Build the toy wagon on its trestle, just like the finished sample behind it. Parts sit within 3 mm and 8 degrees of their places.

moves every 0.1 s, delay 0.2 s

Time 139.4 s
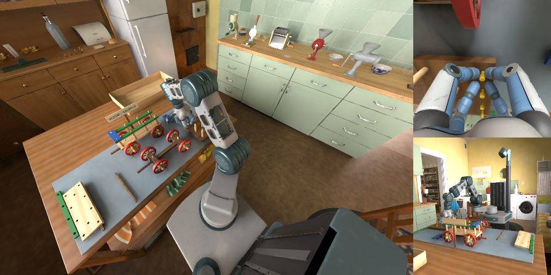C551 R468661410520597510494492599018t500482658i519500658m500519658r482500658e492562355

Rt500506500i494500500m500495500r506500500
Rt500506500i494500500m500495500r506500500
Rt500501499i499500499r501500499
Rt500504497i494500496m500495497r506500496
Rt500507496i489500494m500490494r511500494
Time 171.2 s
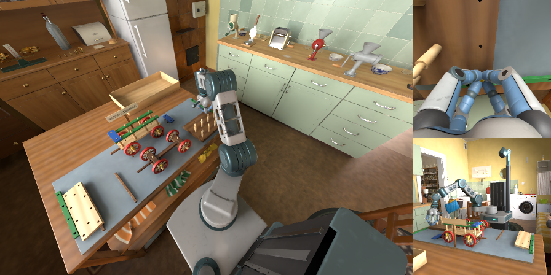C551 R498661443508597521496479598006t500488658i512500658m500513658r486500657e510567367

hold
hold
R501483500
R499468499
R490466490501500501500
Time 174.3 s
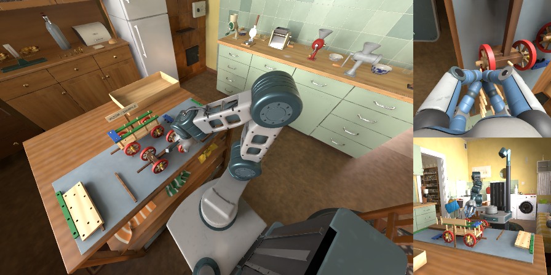C551 R473645360491593537501463593006t500488658i512500657m500513658r486500657e534546317

R499505501
R499505500500500500500
R499505501499500499500
R498506502498500498500e490501499
R498505502498500498500
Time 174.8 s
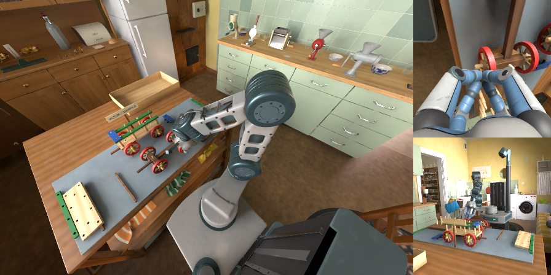C551 R472649360491592538501462593006t500488658i512500657m500513658r486500657e531546318

hold
hold
R500500499t500506497i491500496m501490495r508500496
R501500499t500502499i497500499m500497499r503500499
Rt500499500i501500500m500501500r499500500
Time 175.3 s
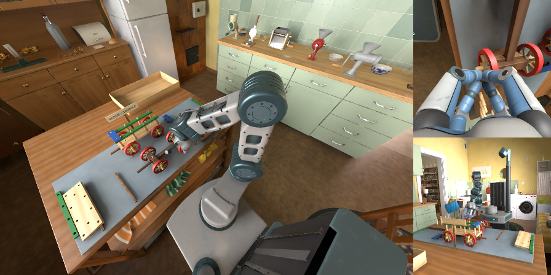C551 R471650361493593536500464593006t500488658i512500657m500513658r486500657e529546317

R501498499t500497500i503500500m500503500r497500500
R503489498t500495500i505500500m500505500r495500500
R504480497t500493500i507500499m500507499r493500500
R503484497i507500499m500505499r497500500
R501494499t500498499i503500499m500502499
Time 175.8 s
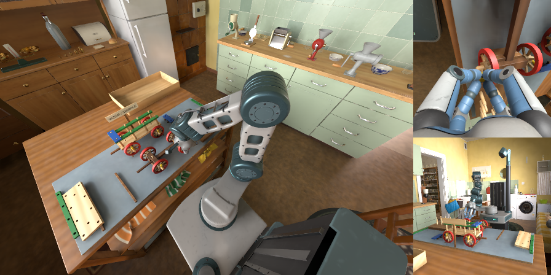C551 R472647360493593536500464593015t500483658i516500658m500517658r482500657e533546316

Ri501500500
hold
hold
Rt500496502i505500502m500503502r494500502
Rt500479506i528500507m500521506r479500506
Rt500455507i561500504m500547507r434500503
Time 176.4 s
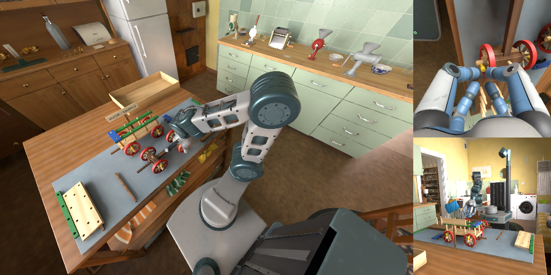C551 R473644360493593536500464593021t500480657i520500657m500521657r480500657e534546316

Rt500439500i590500484m500562500r417500490
Rt500451495i576500476m500554494r423500477
Rt500470493r459500482
Ri519500486r483500490
Rr490500492
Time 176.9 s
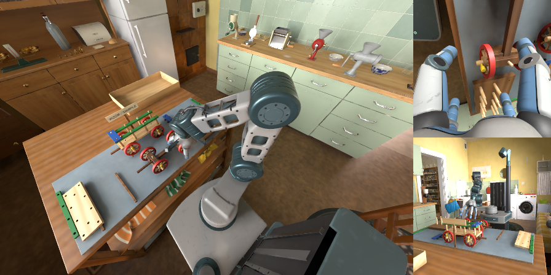C551 R473644360493593536500464593152t500414660i612500648m500585661r393500650e534546316

Ri504500496r491500492
R493499494500496498500t500512500m500489500
R482497482499488496500m500488500
R470497472497480494500t500511499m500489499
R463498465496475492500t500510499m500490499
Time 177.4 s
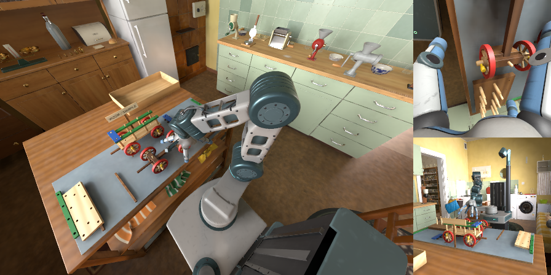C551 R471644358493593535495464593155t500414658i624500639m500588658r377500639e532546317

R460499462496473492500t500511500m500489500
R459501461497473492500t500512500m500488500
R460503461497472492500t500512500m500488500
R459505461497472492500t500511500m500488500
R459505461497472493500t500502500m500497500
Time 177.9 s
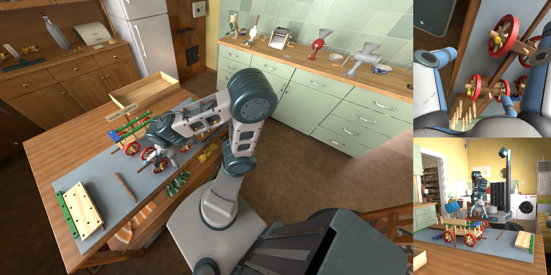C551 R451643339492596526449473582120t500431658i624500638m500571658r376500638e516546321

R460505461497473493500t500505500i498500502m500491500r501500502
R461505462497473494500t500501500i500500499m500499500r500500501e460508491
R460506462497472494500t500505500i499500501m500494500r501500502
R461506461497472494500t500501500i501500499m500499500r500500499
R460506462497472494500
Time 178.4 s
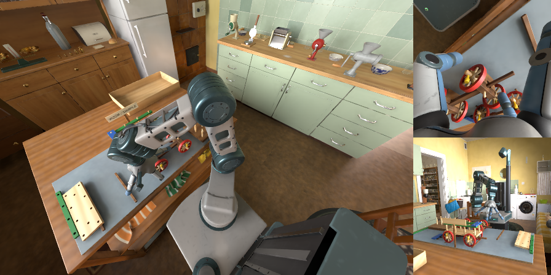C551 R430646318495598518413487547102t500440658i623500639m500561658r376500638e494550318

R460507462497472494500t500499500
R461507462498472495500
R461507463498472495500
R461508463498472495500
R461509463498472495500
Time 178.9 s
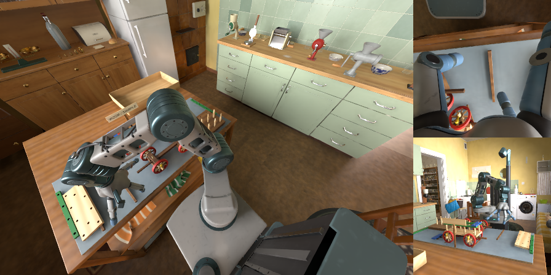C551 R409650298499599512400499497099t500441658i624500638m500559658r376500638e470556310

R461509462498472495500e457523477
R462510463498472495500
R463512464497472495500
R466513467498474495500
R471512472498479496500
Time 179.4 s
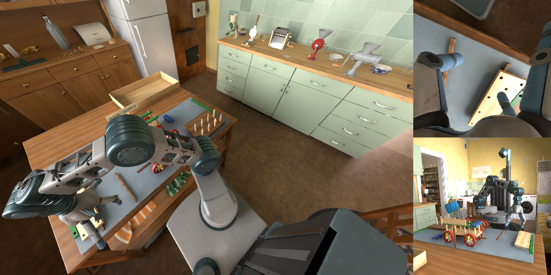C551 R389654278505600509415509448099t500441658i624500638m500559658r376500638e446567298

R481509481499486498500
R491504492499493500500
hold
hold
R501500500
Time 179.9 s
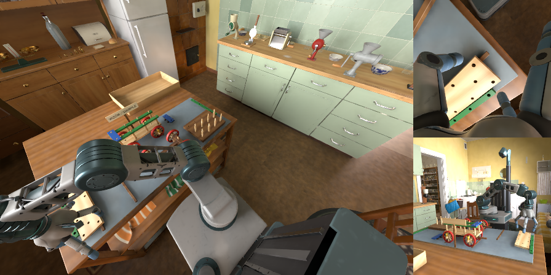C551 R378659268508599508434512426099t500441658i624500638m500559658r376500638e436573292

R501502500
R500510501500501501500
R500519501
R500520500
R500516500
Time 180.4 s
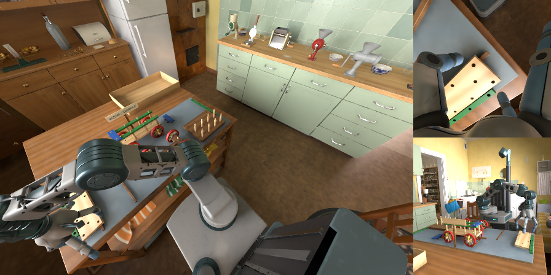C551 R378662268507599508433511427099t500441658i624500638m500559658r376500638e435575292

R500509501
hold
hold
Rt500506500m500494500
Rt500501500m500498500
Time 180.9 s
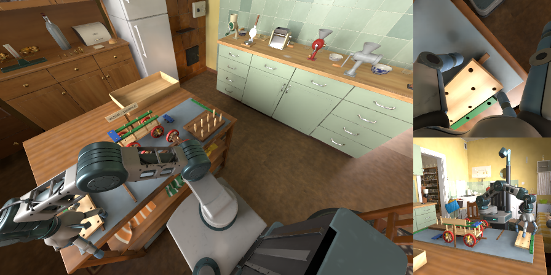C551 R378667268507599508433510427099t500441658i624500638m500559657r376500638e435576292

Rt500506499i499500501m500490499r501500501
Rt500511498i495500504m500480497r505500504
R501501501t500516498i493500506m500474496r507500506
Rt500514498i493500506m500478496r507500506
Rt500516497i493500505m500478495r507500505
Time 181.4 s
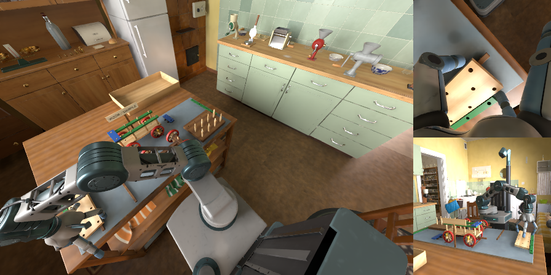C551 R378667268507599508433510427082t500449656i621500641m500550656r379500641e435576292

Ri493500505m500477495r507500505
Ri493500505r507500505
Ri493500505r507500505
Ri493500505r507500505
Ri493500504r507500505
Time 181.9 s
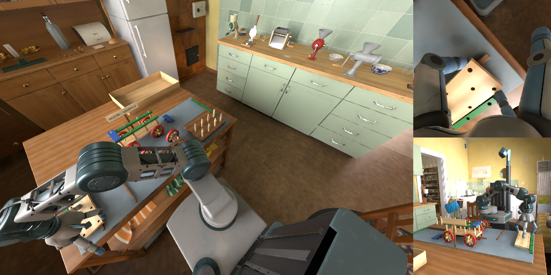C551 R378667268507599508433510427080t500450657i611500649m500549657r386500647e435576292

R502500502499500501500
R505499506496501503500
R508498509494501504500i497500501r505500503
R509498510494501503500i496500502
R508499509495501503500
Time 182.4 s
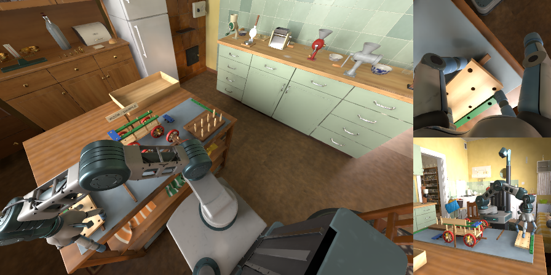C551 R379667270503600506432506427080t500451656i603500653m500550657r388500648e439574295

R507500508495501503500i496500502m500476494r507500504
R506501507496501502500
R503501503497501501500
Rr507500504
hold
